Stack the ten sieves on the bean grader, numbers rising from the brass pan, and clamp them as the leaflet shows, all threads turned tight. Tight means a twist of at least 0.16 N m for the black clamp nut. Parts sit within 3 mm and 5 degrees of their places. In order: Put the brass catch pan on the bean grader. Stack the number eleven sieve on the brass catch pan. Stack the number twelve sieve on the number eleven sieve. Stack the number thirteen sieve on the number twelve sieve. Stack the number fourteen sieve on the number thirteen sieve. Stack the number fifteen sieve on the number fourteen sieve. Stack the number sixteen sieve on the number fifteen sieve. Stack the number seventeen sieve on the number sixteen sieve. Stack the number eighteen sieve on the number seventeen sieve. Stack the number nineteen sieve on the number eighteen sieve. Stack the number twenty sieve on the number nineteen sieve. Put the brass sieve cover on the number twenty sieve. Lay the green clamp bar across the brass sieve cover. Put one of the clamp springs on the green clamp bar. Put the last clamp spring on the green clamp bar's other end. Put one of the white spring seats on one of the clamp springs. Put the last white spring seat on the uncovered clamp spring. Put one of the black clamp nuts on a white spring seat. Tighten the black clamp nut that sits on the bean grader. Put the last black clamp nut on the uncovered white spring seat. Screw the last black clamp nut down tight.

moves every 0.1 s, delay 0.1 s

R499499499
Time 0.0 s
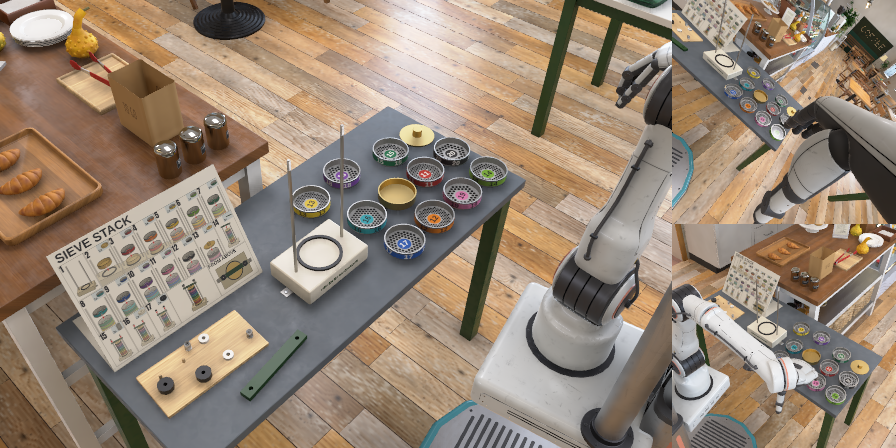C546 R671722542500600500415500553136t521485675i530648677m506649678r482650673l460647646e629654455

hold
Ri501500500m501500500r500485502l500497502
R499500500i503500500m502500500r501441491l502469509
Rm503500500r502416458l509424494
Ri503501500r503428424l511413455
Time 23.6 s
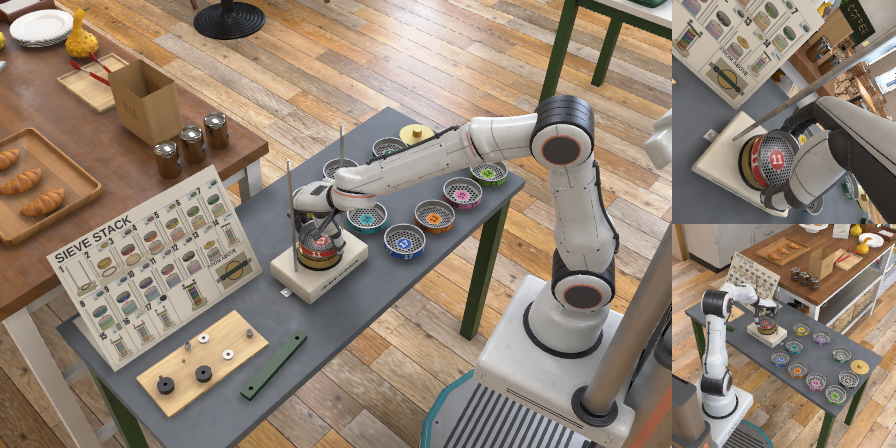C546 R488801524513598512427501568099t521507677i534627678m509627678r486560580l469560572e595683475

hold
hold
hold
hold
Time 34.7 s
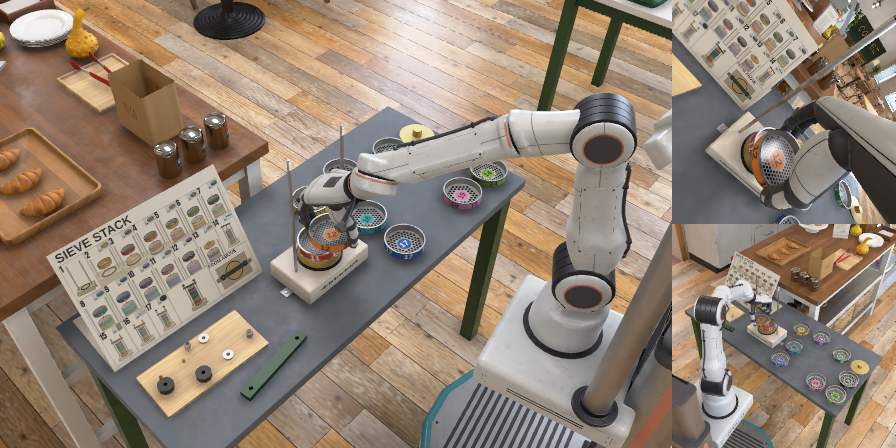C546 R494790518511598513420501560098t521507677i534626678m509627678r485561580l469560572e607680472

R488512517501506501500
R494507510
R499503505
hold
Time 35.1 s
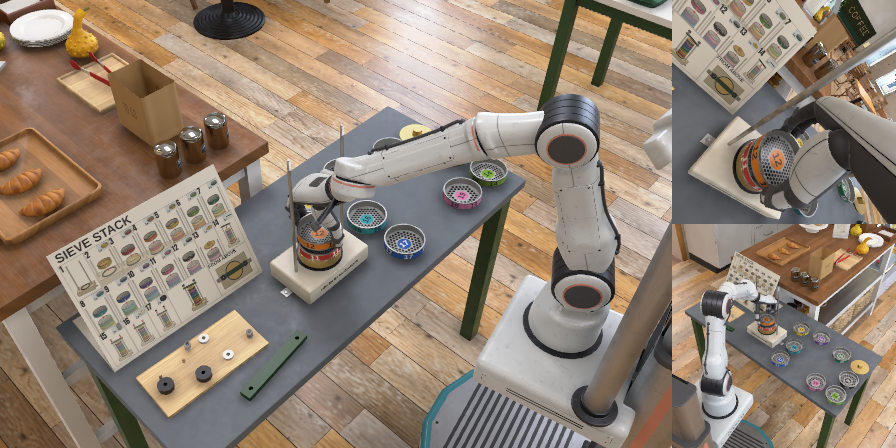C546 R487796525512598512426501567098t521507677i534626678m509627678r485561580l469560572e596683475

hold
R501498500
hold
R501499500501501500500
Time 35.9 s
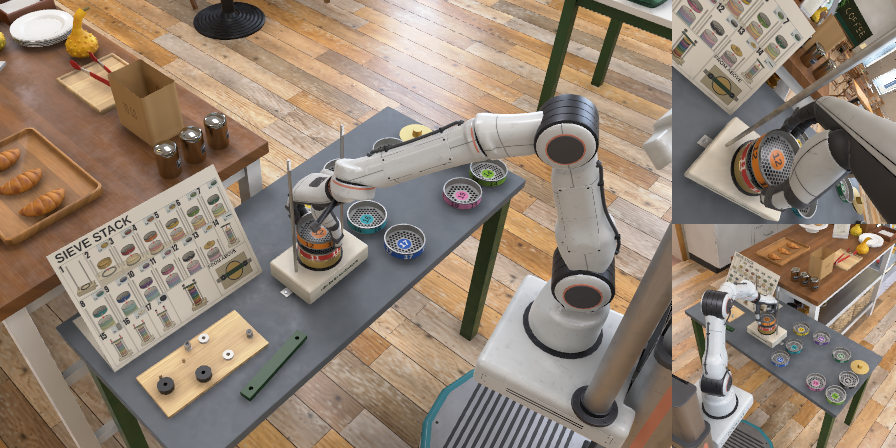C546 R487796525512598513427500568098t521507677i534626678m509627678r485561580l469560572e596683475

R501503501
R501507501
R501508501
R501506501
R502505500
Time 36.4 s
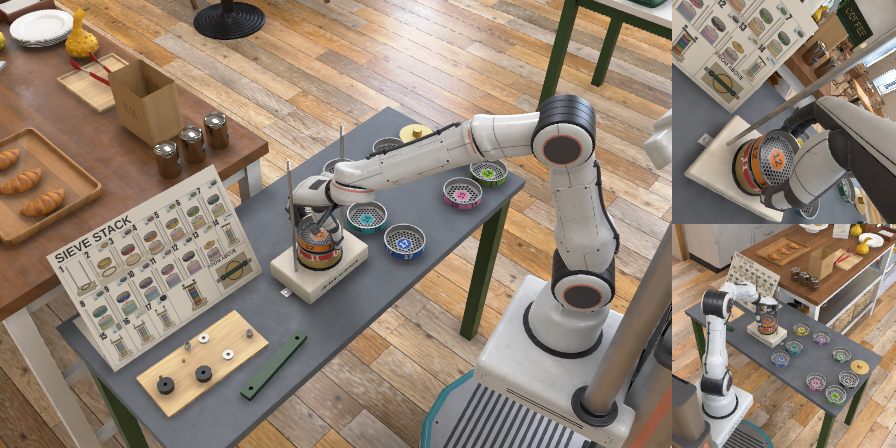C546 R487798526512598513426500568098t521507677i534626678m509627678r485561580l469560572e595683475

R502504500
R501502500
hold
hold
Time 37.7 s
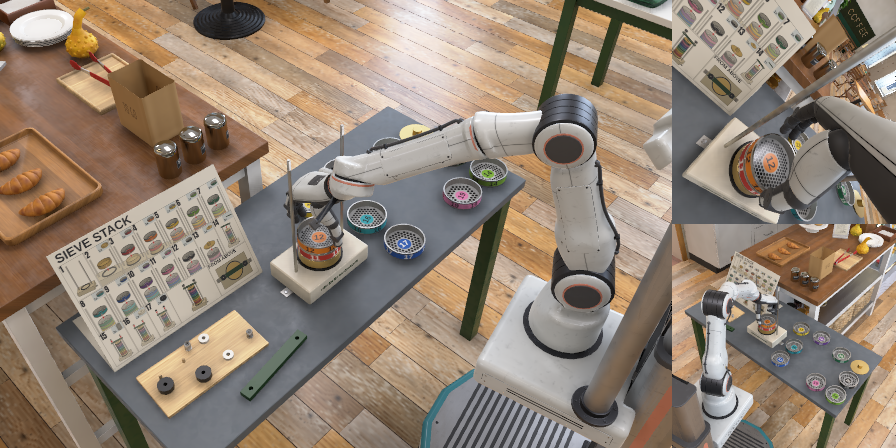C546 R486794527512598513425500566109t521502677i534632678m509632678r485560580l469559573e596683475

R484471516500492500500r500500506l500499505
R484473517500491501500r500500504l500500505
R483473518500491501500i499501500r500500503l500500502
R483473520500490501500r500500503l501500502
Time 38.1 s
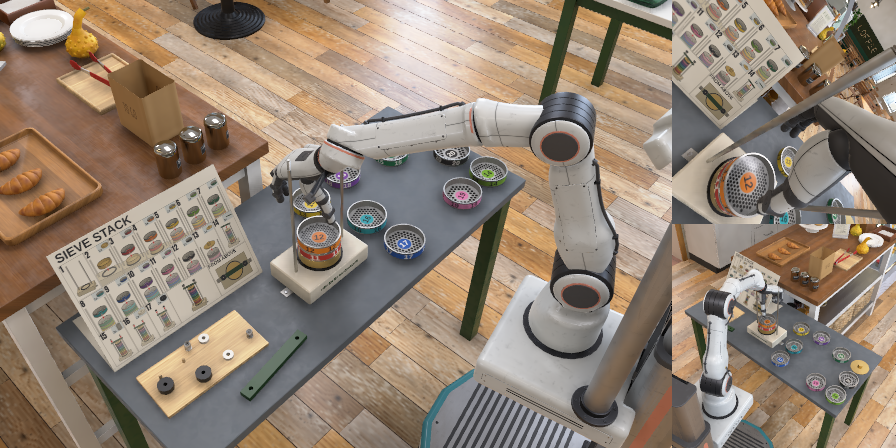C546 R479782533511598514418500557120t521495677i534636678m509637678r486558589l469557580e595683477

R484476520500490501500r500500503l501500502
R487477522500490501500r500500503l501500502
R490479524500489501500
R496483526500489501500l500499501
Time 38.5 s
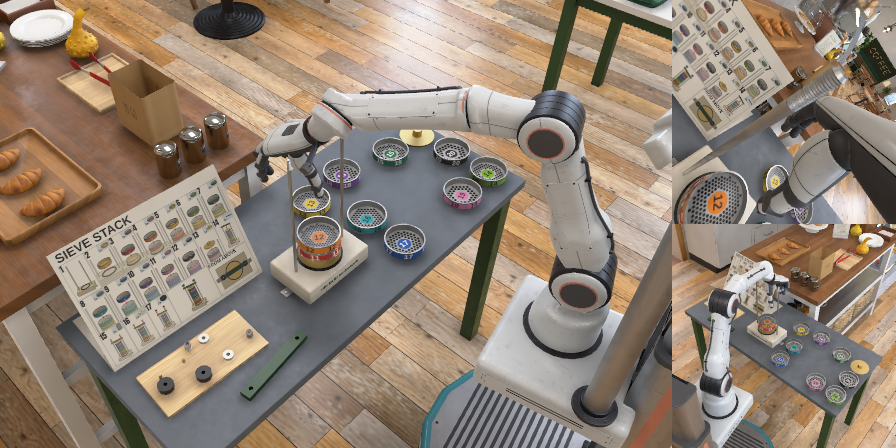C546 R471771542508598516410501544120t521495677i533637678m509637678r486557592l469557583e591685482

R503487528500489501500
R511493528500490501500l501499501
R518498528500490501500
R523501526500490501500
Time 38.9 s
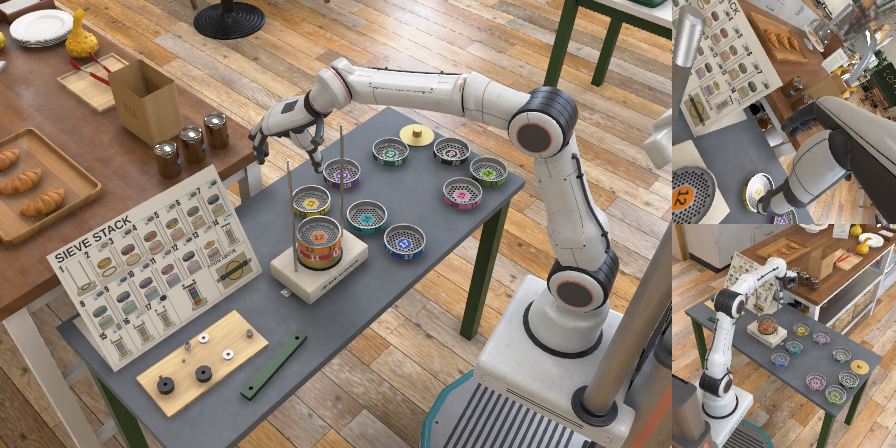C546 R471766554506598517404501528120t521495677i533637678m509637678r486557594l469556584e590687487

R526504522500490501500
R525511516500490500500
R522519512500491500500
R516529509499491500500
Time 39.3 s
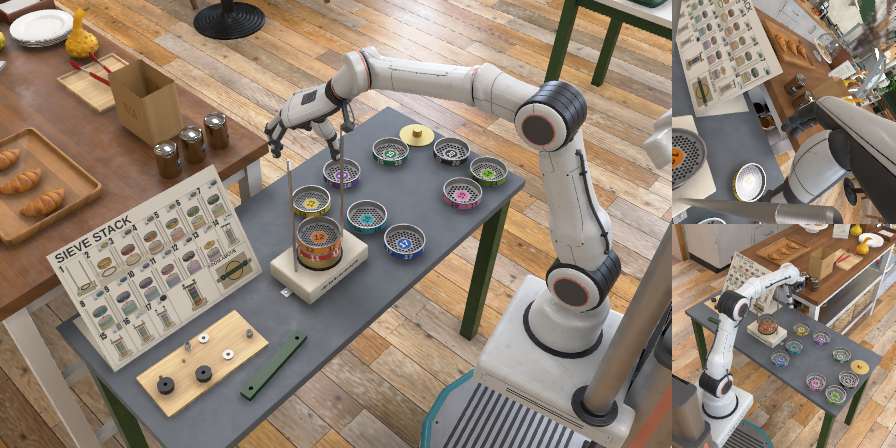C546 R481769564502598518401500513120t521495677i533637678m509637678r486557594l470555585e594686490

R511538509499490500500
R504544512500489500500
R499545516500489500500
R495546520500488500500
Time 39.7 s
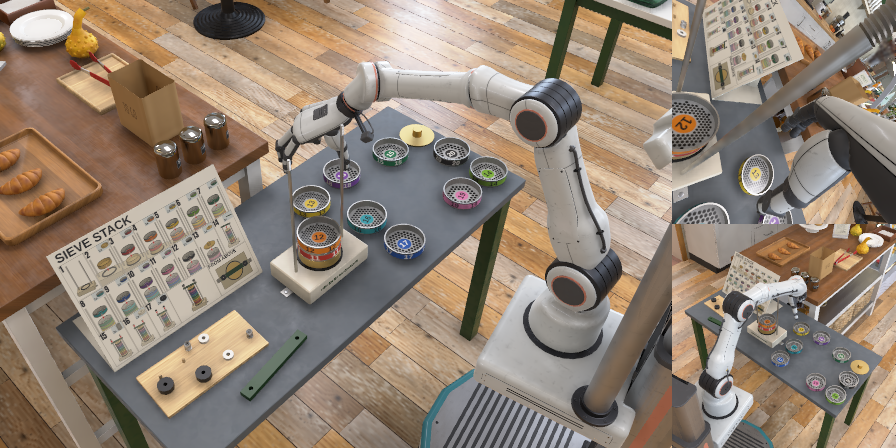C546 R485784568499598518400500498120t521495677i533637678m509637678r486557594l470555585e592689496

R493547522500487500500
R493542520500489501500
R493537516500492501500
R496528510501495501500
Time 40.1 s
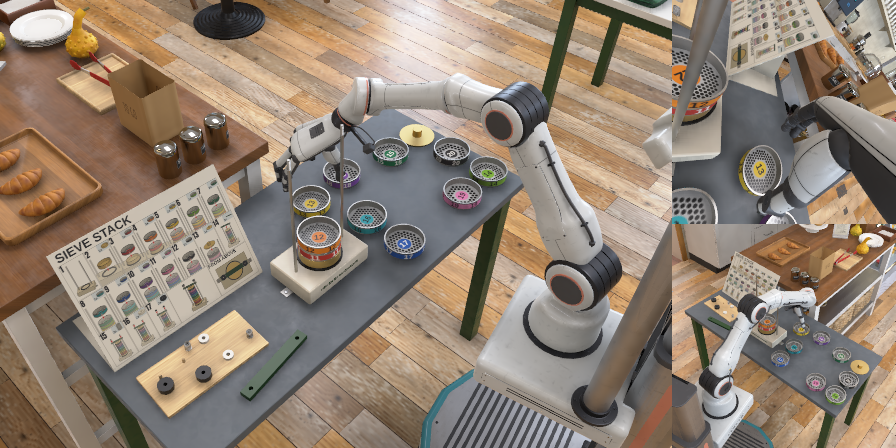C546 R482805577497599517402501479120t521495677i533637678m509637678r486557594l470555585e582700510

R498519505501497501500
R500508502
R500502500
hold
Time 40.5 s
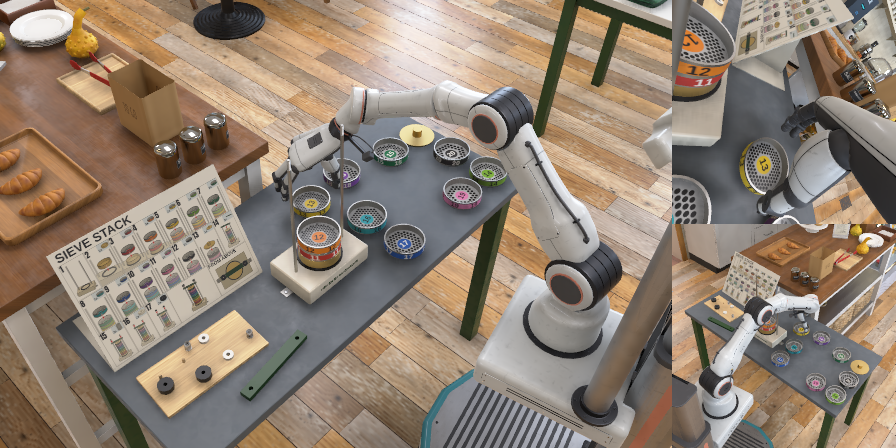C546 R480814580496598517403500474120t521495677i533637678m509637678r486557594l470555585e579706515

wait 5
R501499499
hold
hold
hold
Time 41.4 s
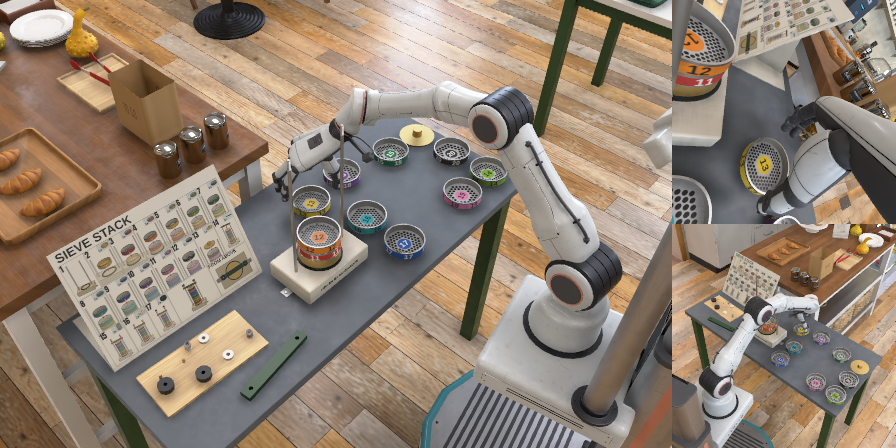C546 R480814580496598517403500474120t521495677i533637678m509637678r486557594l470555585e579706515

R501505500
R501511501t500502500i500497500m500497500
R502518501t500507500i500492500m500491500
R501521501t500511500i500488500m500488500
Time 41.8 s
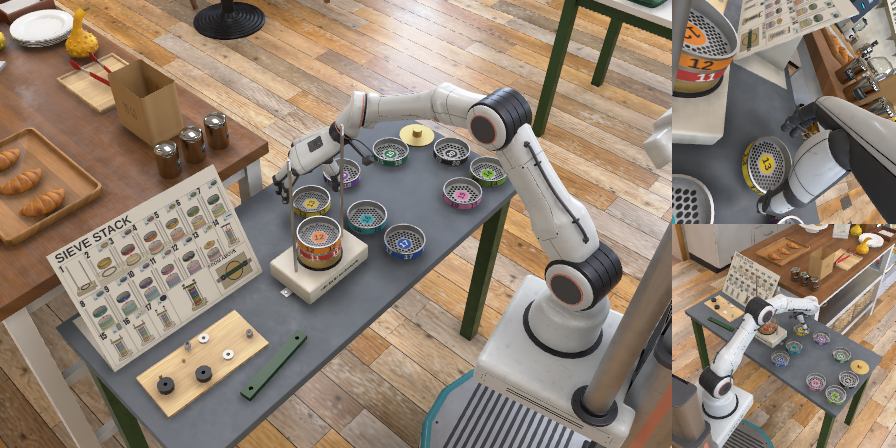C546 R480818580496598517403500474118t521497677i533635678m509635678r486557594l470555585e578707515

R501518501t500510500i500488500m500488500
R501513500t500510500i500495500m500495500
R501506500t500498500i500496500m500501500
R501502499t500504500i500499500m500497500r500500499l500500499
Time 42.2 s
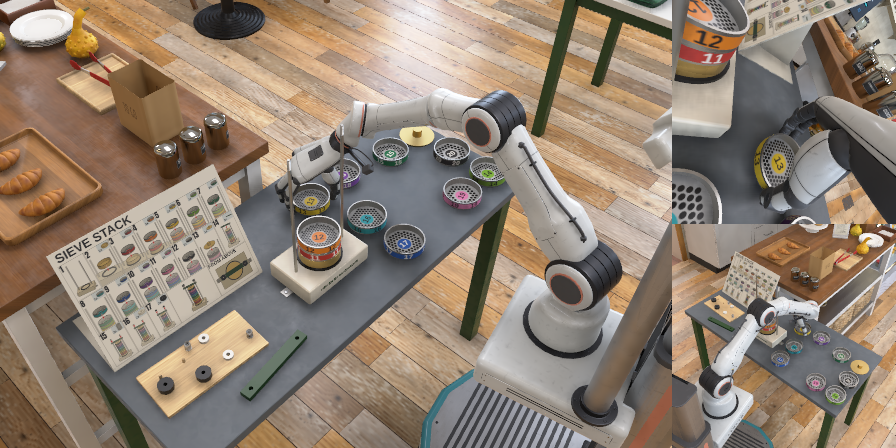C546 R480825581496598517403500474099t521505677i533624678m509627678r486557594l470555585e577710517

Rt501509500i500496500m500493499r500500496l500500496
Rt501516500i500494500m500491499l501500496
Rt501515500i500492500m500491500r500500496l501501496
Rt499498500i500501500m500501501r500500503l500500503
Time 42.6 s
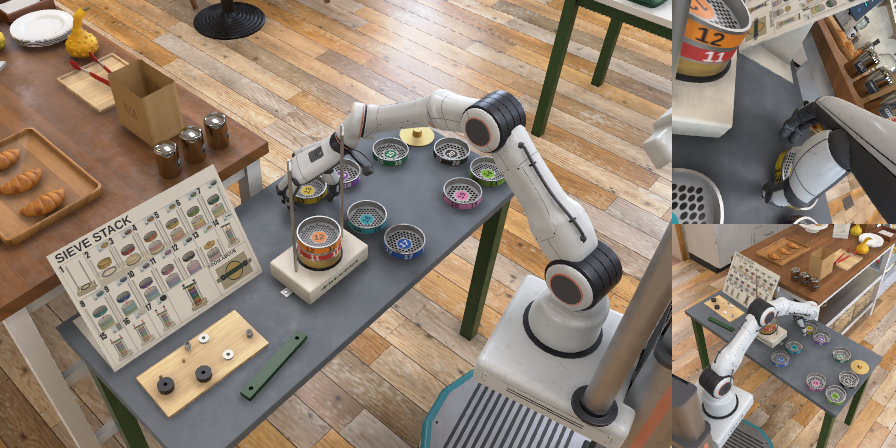C546 R480825580496598517403500474082t522516677i533619678m509619677r486557590l470556581e577710517

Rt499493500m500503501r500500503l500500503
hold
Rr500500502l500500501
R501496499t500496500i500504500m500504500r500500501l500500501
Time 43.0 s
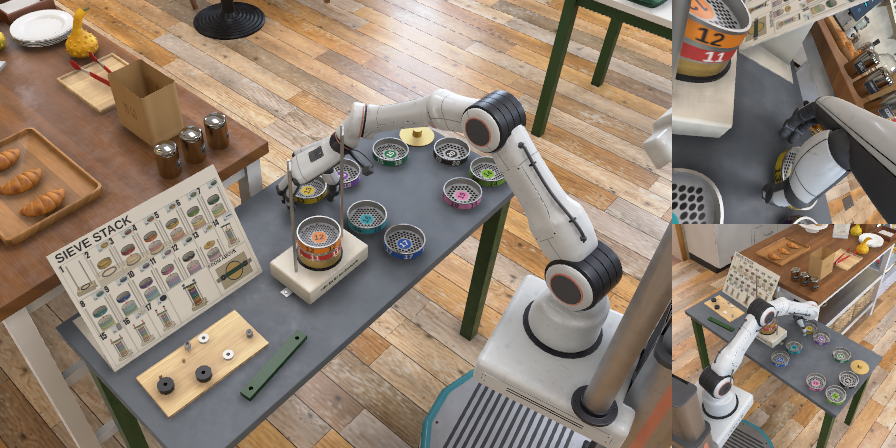C546 R480825580496598517403500474087t521512677i533621678m509621678r486557593l470556584e577710517

R500489498500501500500t500490500i500510500m500510500
R498482497500503500500t500485500i500514500m500514500
R496476494500506500500t500487500i500512500m500512500
R496477494500508500500m500507500
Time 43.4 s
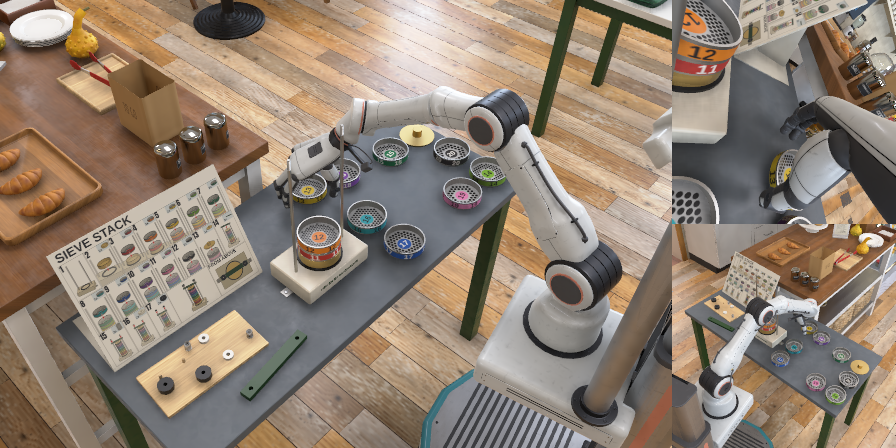C546 R480820580496598517403500478111t521500677i533633678m509633678r486557594l469556584e577708516

R497482498500509500500
R499489504500509500500
R501495509500507500500
R502497512500506500500
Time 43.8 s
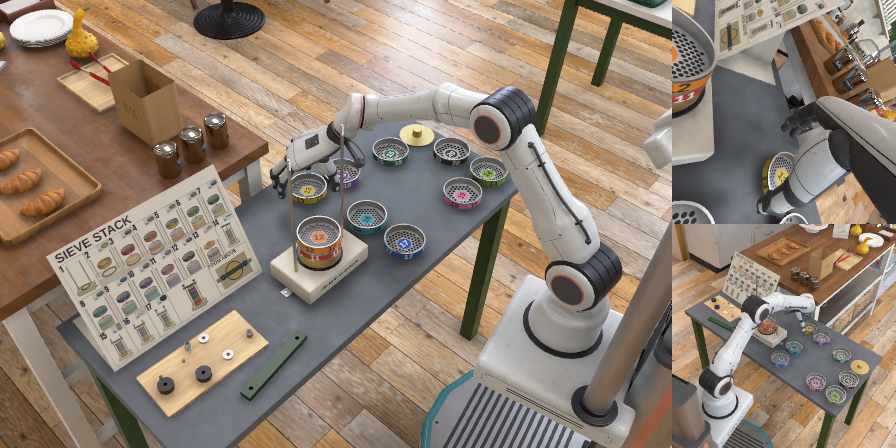C546 R479814580498598517400500491120t521495677i533637678m509637678r486557594l469556584e579704512

R502496512500506500500
R501495512500506500500
R499492515501508500500
R498493519501510500500
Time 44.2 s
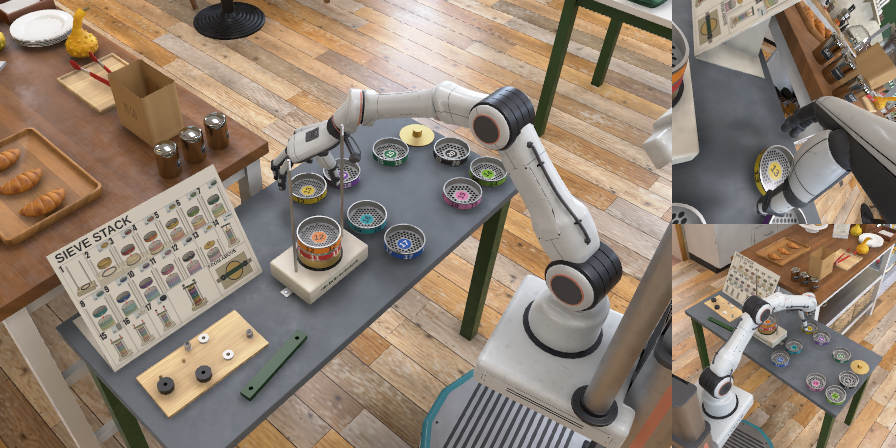C546 R479812586500599517400500500120t521495677i533637678m509637678r486557594l470556584e579704513

R498496518501509500500
R499502514500507500500
R499507508501504500500
R500509504501502500500
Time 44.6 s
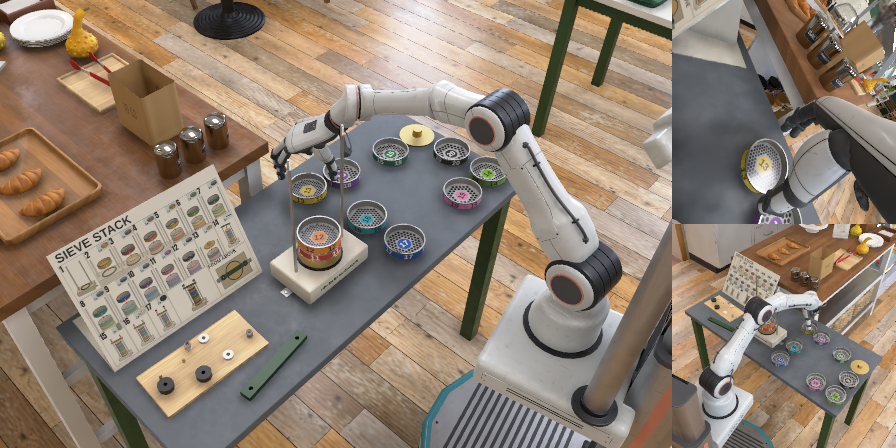C546 R478812593502599516401500513120t521495677i533637678m509637678r486557594l469556584e577707515

R500505501
hold
hold
hold
R501505500
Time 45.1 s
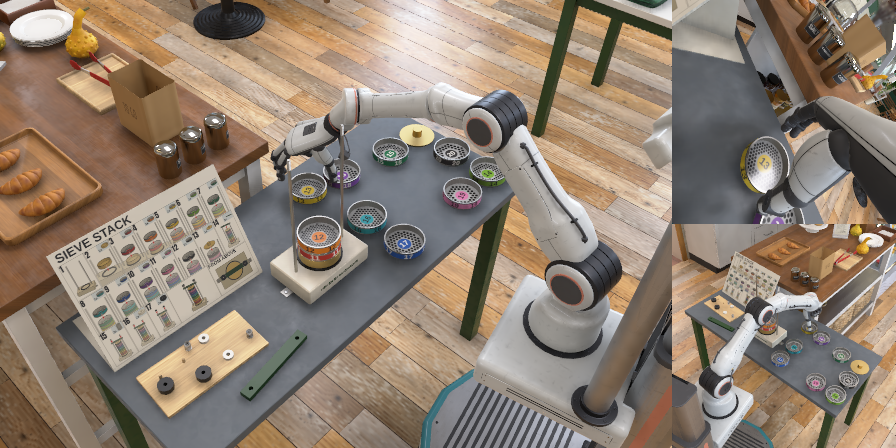C546 R478814593503599517401500514120t521495677i533637678m509637678r486557594l470556584e577708515

R501511500t500501500i500498500m500497500
R501518500t500507500i500492500m500492500
R501520500t500510500i500489500m500488500
R501518500t500510500i500489500m500488500
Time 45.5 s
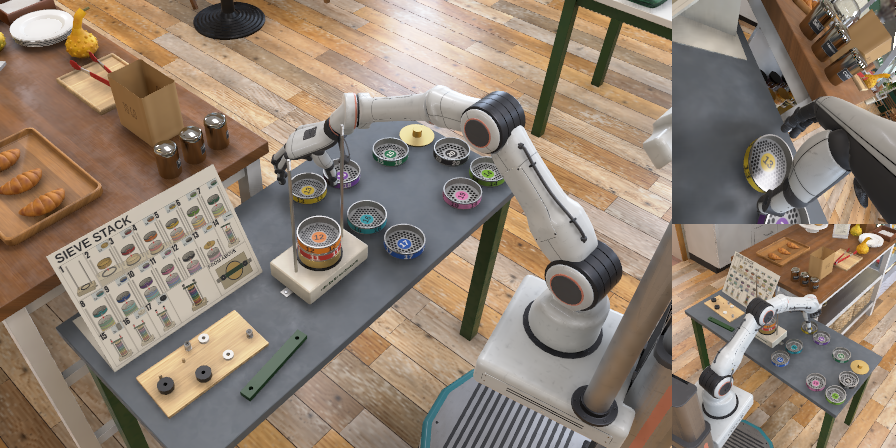C546 R478819593503599517401501514115t521497677i533634678m509634678r486557594l470556584e576710516

R501512500t500509500i500496500m500495500
R501506500t500501500i500501500m500499500
Rt501507500i500499500m500498499r500501497l501500497
Rt501512500i500495500m500494499r500500496l501501496
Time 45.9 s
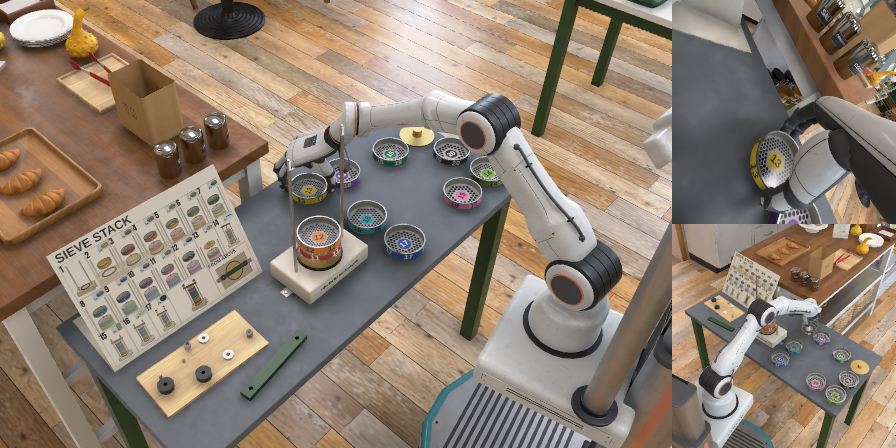C546 R478825594503599517401500514101t521504677i533626678m509626678r486557594l470556584e574712518

Rt501513501r500500496
R500499499t500515500i500491500m500490499r500500496l501501496
Rt500516500r500500496
Rr500500496l501501497
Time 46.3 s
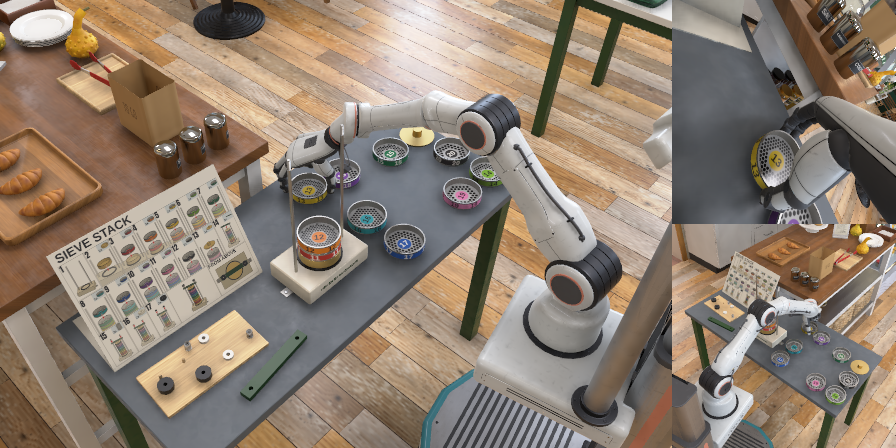C546 R478825594503598517401500514099t521506677i534626678m509626677r486557589l470557580e574712518

Ri499492500r500501496l500501497
R501498499r500501496l500501497
R501490499
R502481498r499501496l500501497
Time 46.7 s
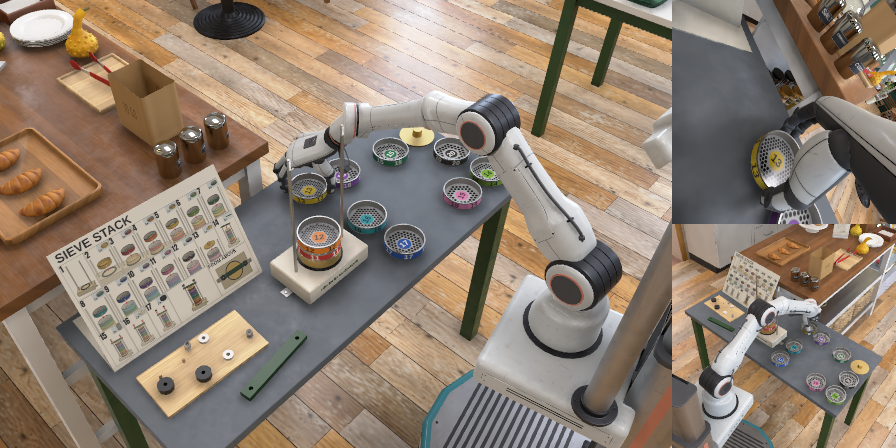C546 R478825593503599517401501514099t521505677i534625678m509625677r486558584l470558576e574712518

R507470494
R512464488
R516459484500501500500t501516500r500502498l500501499
R519459480
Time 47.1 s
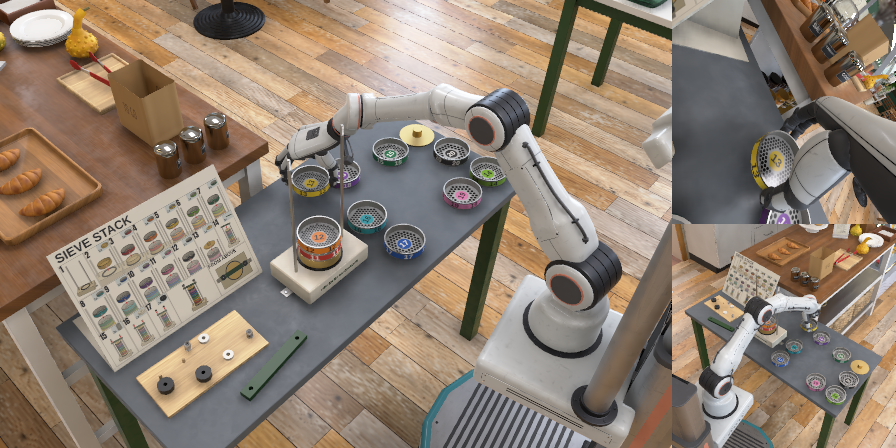C546 R480814591502598517401500514099t521505677i534625678m509625677r486559581l469559573e579705514

R520462478
R519464479499501499500
R517462478499502499500
R515461477499503499500
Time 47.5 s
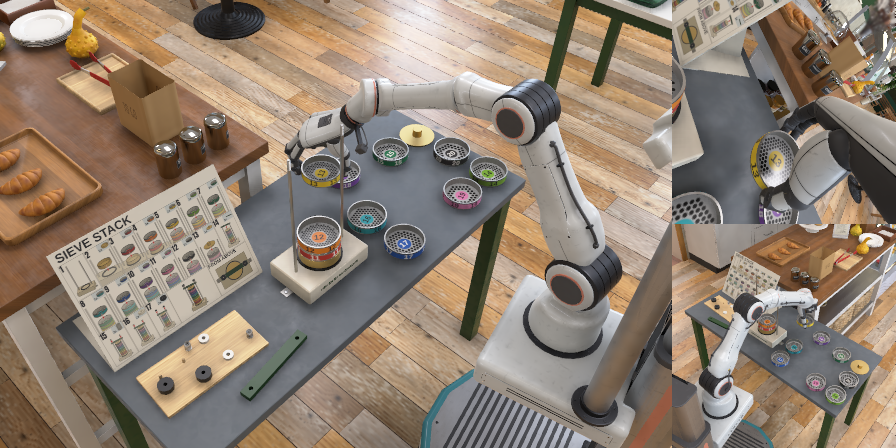C546 R488798583502598518401499515099t522505677i534625678m509625677r486560579l469560572e588693503

R509459476499504499500
R502457477499505499500
R493458478500506499500
R484463481500507499500
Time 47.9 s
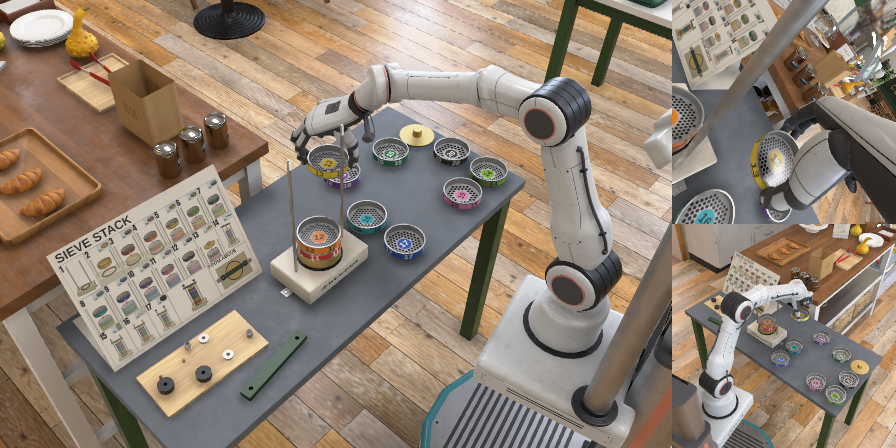C546 R492780573503598517402499521099t522505677i534625678m509625677r486560579l469560572e597686492

R476468482499508499500
R472472482499509499500
R472480477500509499500
R472486471501509500500
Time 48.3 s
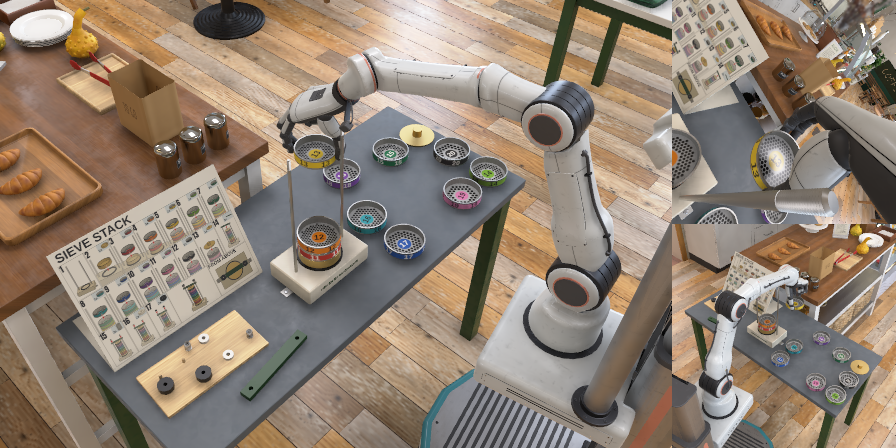C546 R483767565506599516406500533099t522505677i534625678m509625677r486560579l469560572e595685488

R476497466501509500500
R481505463500509500500
R491513462500509500500
R501517465500509500500
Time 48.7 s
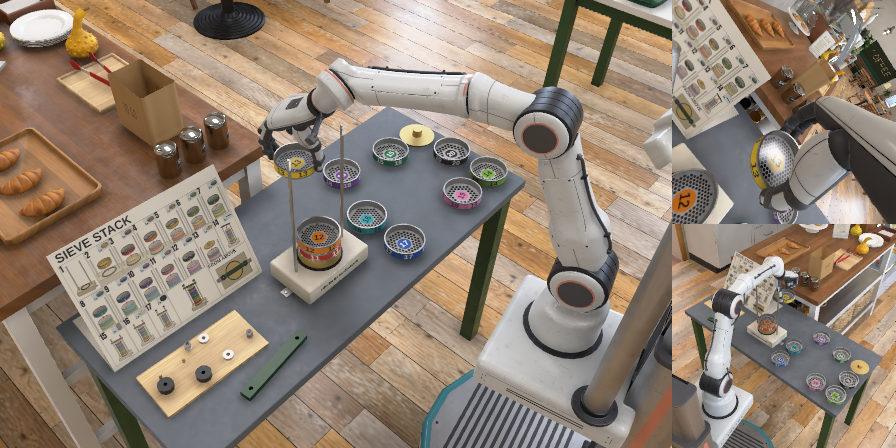C546 R472765551508598515411500546099t522505677i534625678m509625677r486560579l469560572e591686484

R511521468500509501500
R518524470500509500500
R521525473500508500500
R522524476500507499500
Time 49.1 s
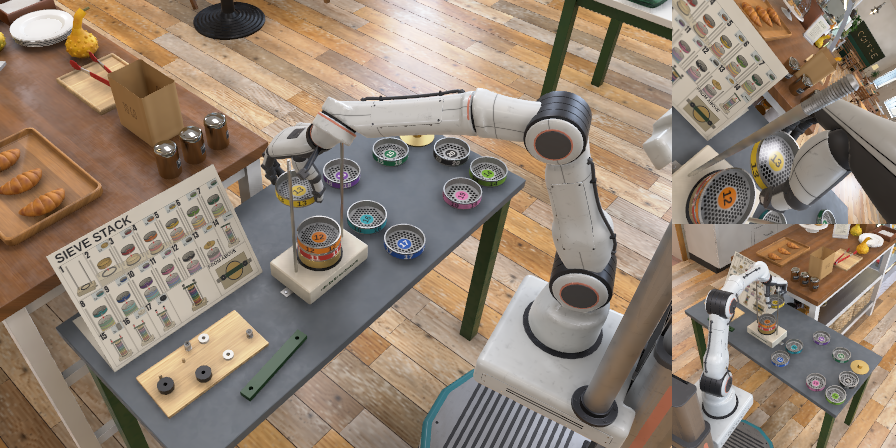C546 R476774537510598514418500558099t522505677i534625678m509625677r486560579l469560572e594684478

R522524480499507499500
R520523483499506500500
R514520488500504499500
R507514494500503499500
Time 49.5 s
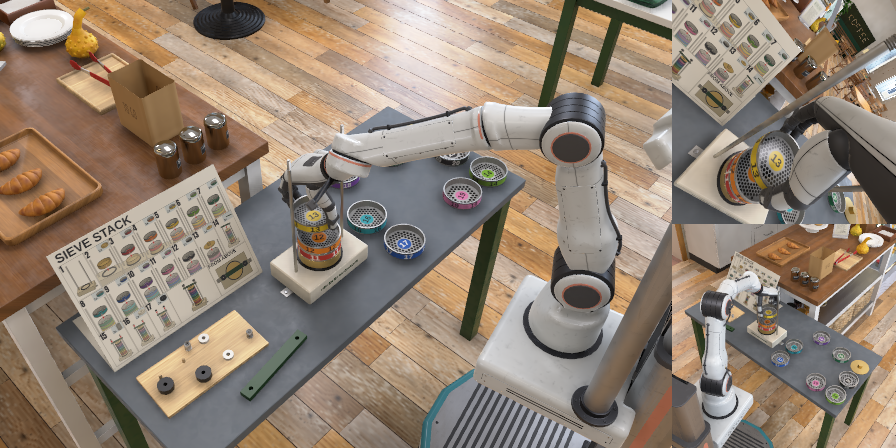C546 R485785527511599513425499566099t522505677i534625678m509625677r486560579l469560572e599682475

R503508498
R502502500
hold
hold
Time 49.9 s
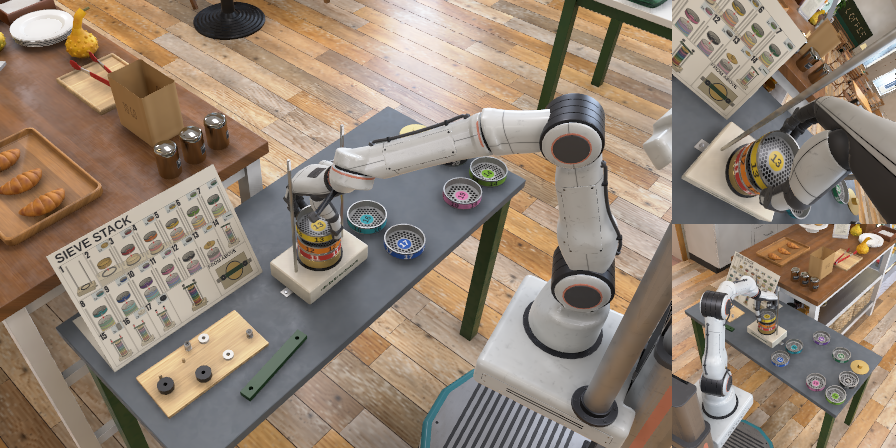C546 R486790526512598513426500568099t522505677i534625678m509625677r486560579l469560572e598682474

hold
hold
R502499501
hold
hold
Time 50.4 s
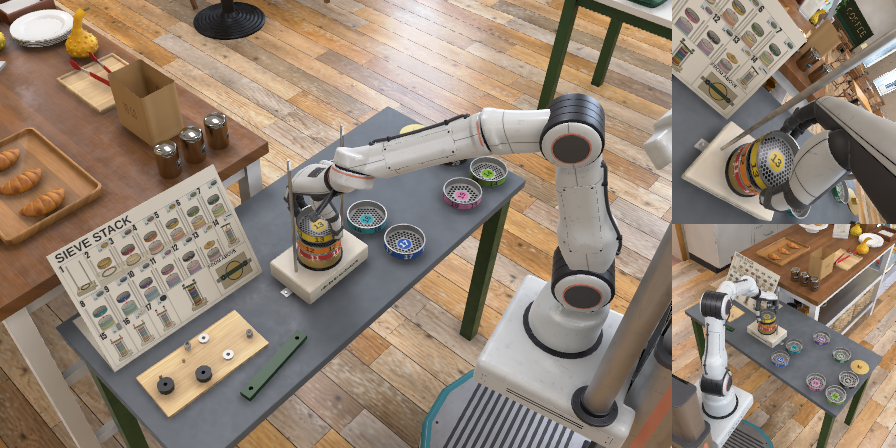C546 R487790526512598513426500568099t522505677i534625678m509625677r486560579l469560572e598682474

hold
R501501501t499516500m500491500r499501500
R501505501
R501507501
R501507500
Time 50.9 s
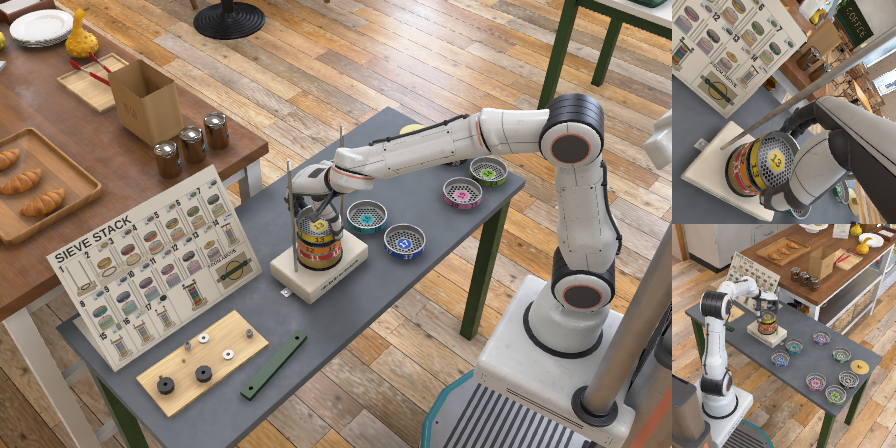C546 R487791526512598513426500568099t521505677i534625678m509625678r486561579l469560572e598682475

R501504499
R501502499
R501501499
R501502500
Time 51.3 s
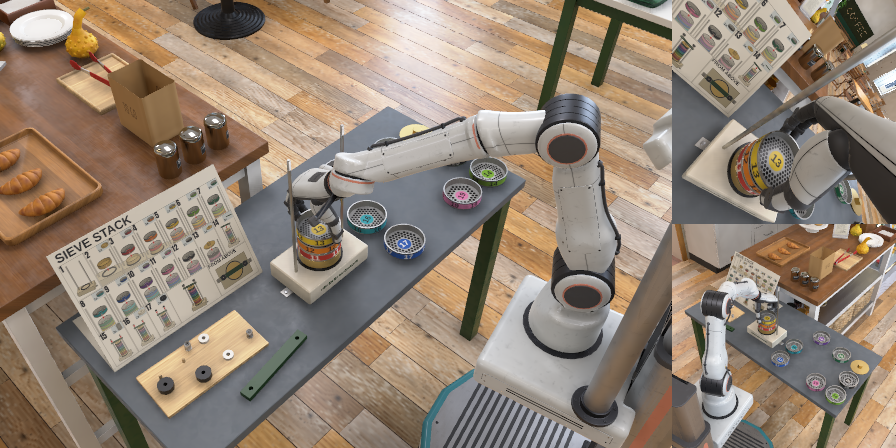C546 R487793526512598513426500568099t521505677i534625678m509625678r485561580l469560572e597682475

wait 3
Rt500508500i499496500m500495499
Rt500499500i500499500m500499500
R501498500i500501500m500501500
R501497500t500499500i500502500m500502500
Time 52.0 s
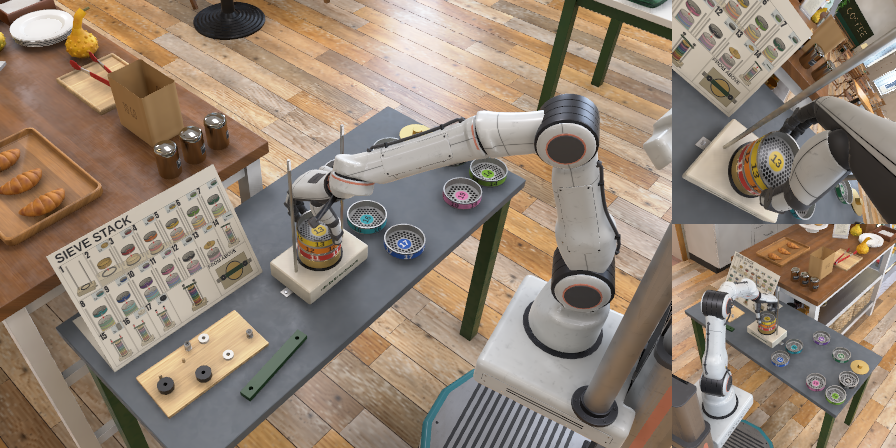C546 R487794526512598513426500568100t521504676i534625678m509625678r485561580l469560572e596683475

R502490499t500499500i500503500m500503500
R504482497500501500500t500498500i500503500m500503500
R509478491500502500500t500493500i500509500m500509500r500499502l501497503
R514478484500503500500i500509500m500509500r500497509l500498504
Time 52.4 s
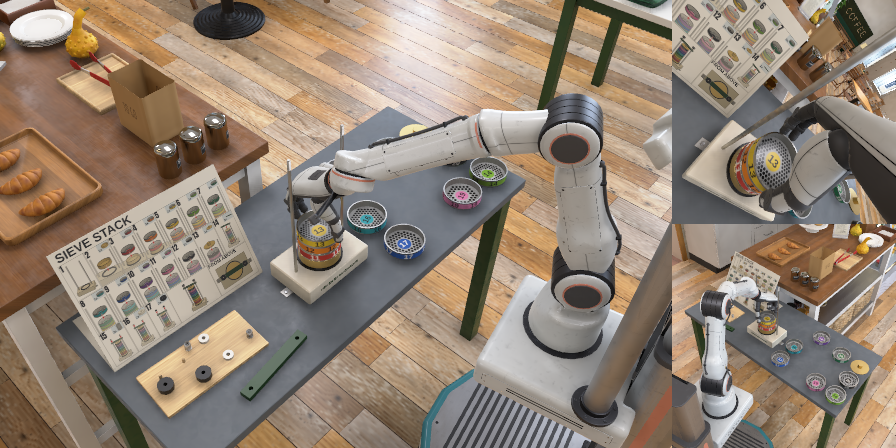C546 R487790525512598513427500568105t521502676i534628678m509628678r485561580l469560572e598682474

R518481480500503500500r500499507l501497508
R522484479500504500500r500499504l501499504
R527488479499505499500r500500503l502497505
R532490480499506499500r500500503l501498504
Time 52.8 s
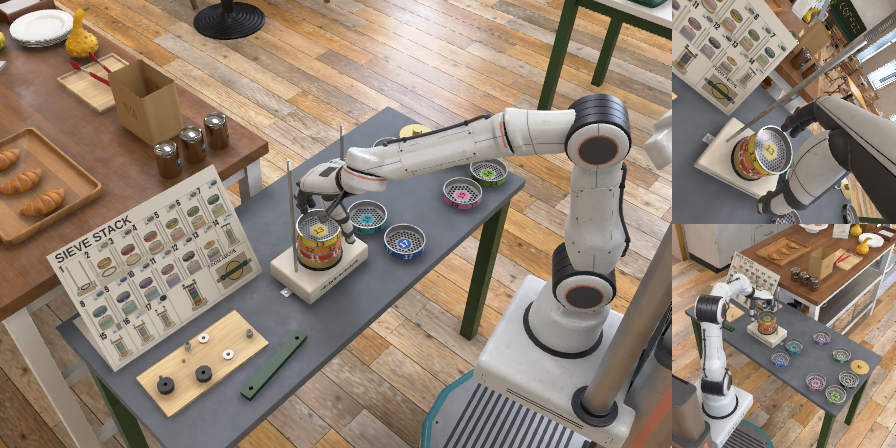C546 R494782518512598513430499572120t521496676i534637678m509637678r486559587l469557579e608679471

R536494488499508499500r500500503
R539499498499509499500r500500503
R540504509499509499500l500501502
R540507518500509499500r500499502
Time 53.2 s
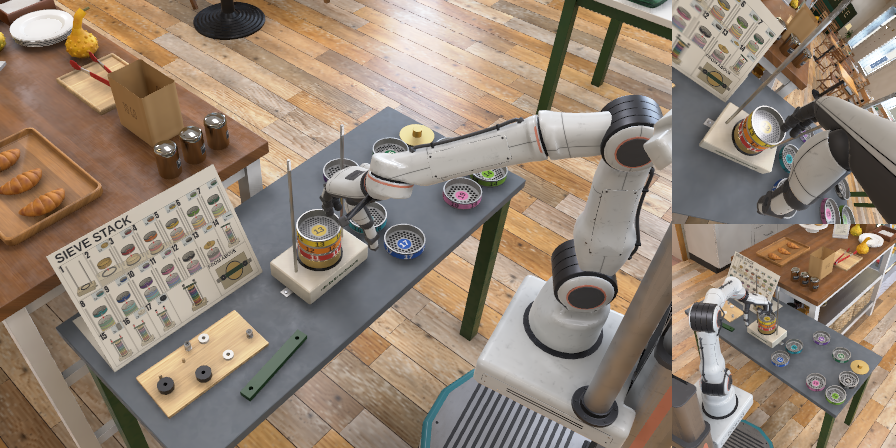C546 R509779512512599511439499579120t521496676i534637678m509637678r486558591l470554583e622678468

R539510526500510498500r500499502
R537511530500510498500
R537512536500510499500
R537511540500510499500
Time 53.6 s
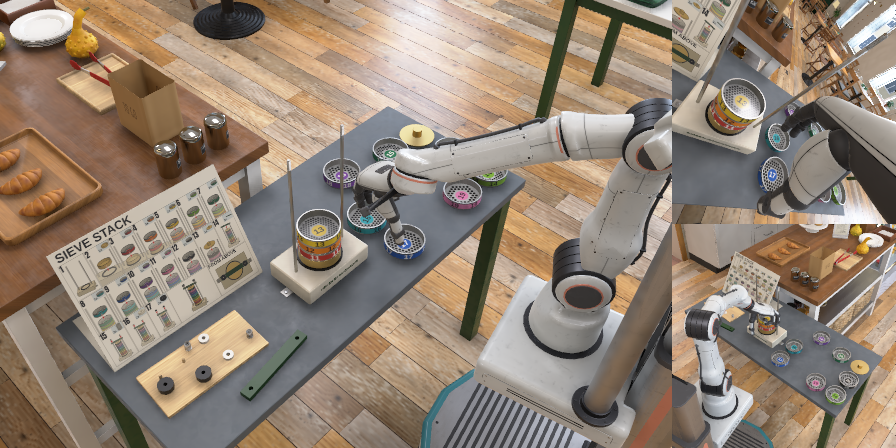C546 R526783523514599508450500587120t521496676i534637678m509637678r486557593l469555585e630678466

R537510543501511499500
R536510545501511499500
R535510546501511499500
R535510547502511499500
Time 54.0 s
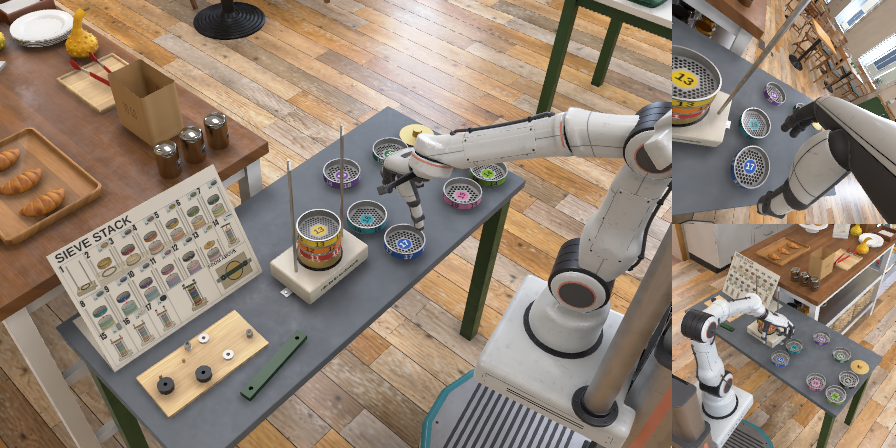C546 R541788540516599505464501593120t521496676i534637678m509637678r486557593l469555585e630679464

R534509546502511499500
R535510544502510500500
R536512543502510500500
R537514543502510499500
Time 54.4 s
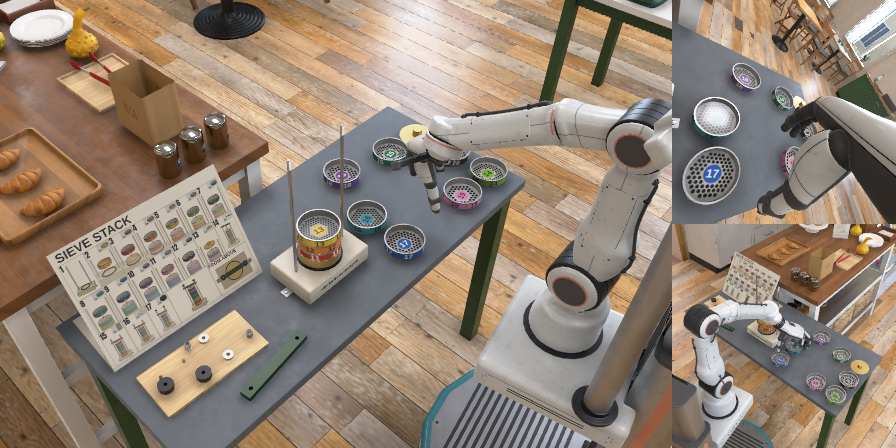C546 R555792560516599502479502598120t521496676i534637678m509637678r486557593l469555585e625678466

R538514542502509499500
R539514540502509499500
R540514539502509499500
R540513539502509499500
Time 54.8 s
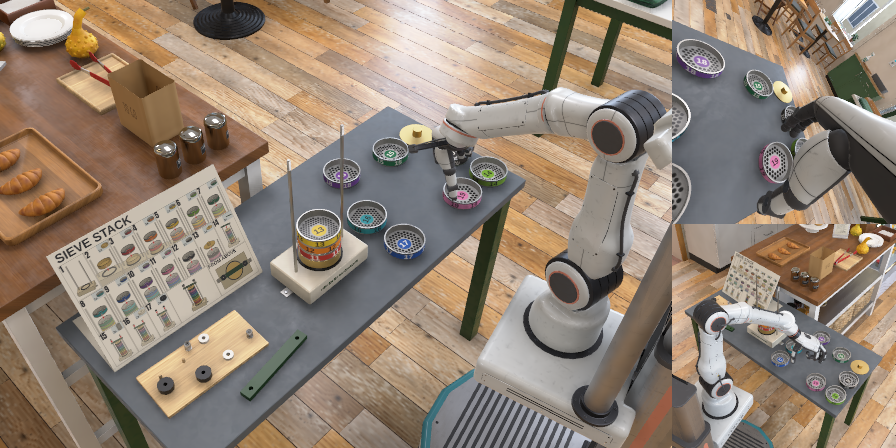C546 R571799578517599499493502600120t521496676i534637678m509637678r486557593l469555585e619679474

R540512539502509499500
R541511540502508499500
R541510540502508499500
R540510539502508499500
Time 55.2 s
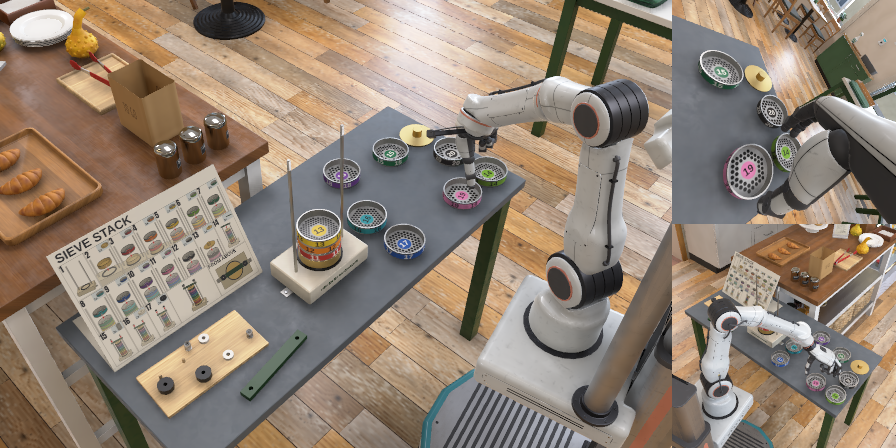C546 R588804595517599497506502600120t521496676i534637678m509637678r486557593l469555585e615680486

R536511535502507499500
R530513529502506499500
R520514520
R511514511502502499500
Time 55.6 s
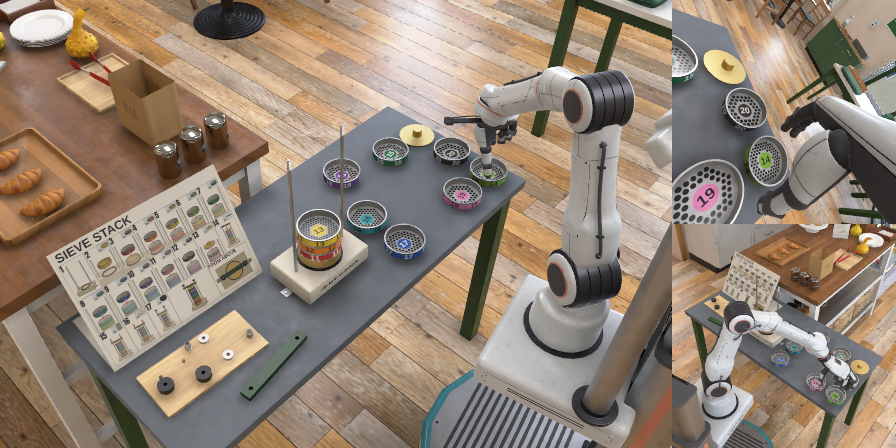C546 R603809610516599495516502599120t521496676i534637678m509637678r486557593l469555585e615684498

R504508504
hold
hold
hold
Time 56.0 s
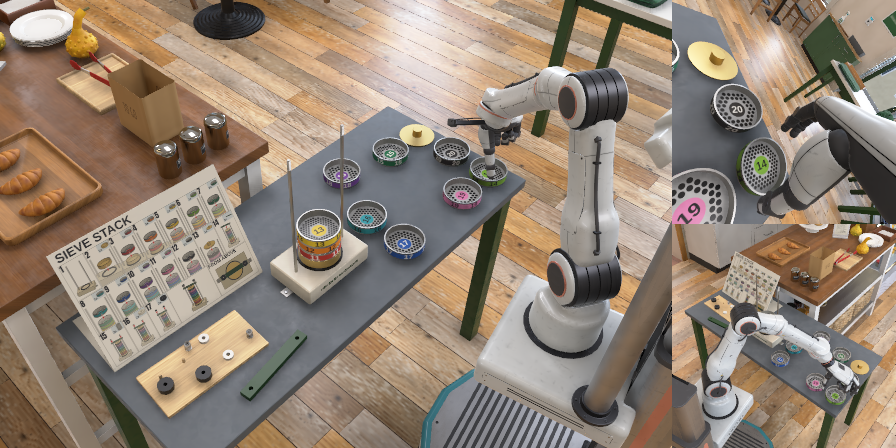C546 R606814613517599496518501598120t521496676i534637678m509637678r486557593l469555585e615686502

hold
hold
R499500499
hold
